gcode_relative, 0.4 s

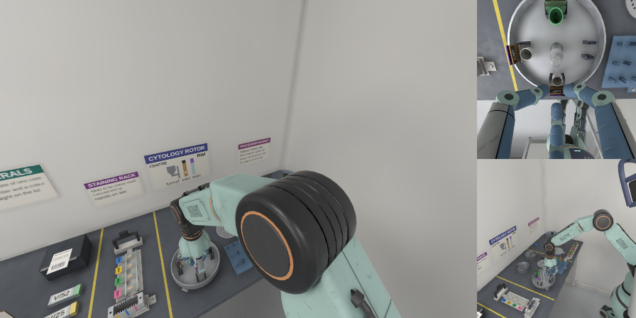R 431 307 115, 0 1 -100, -14 -99 0, 25, tips 0 -20 146, 18 10 146, -18 10 146. Base. Head -5 30. Camera 64 202 720, 87 -8 -49, -9 -100 0

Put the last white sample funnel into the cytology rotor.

G91 G1 X-0.1 Y-0.1 Z5.4 A0.0 B0.0 C0.0 S25.1
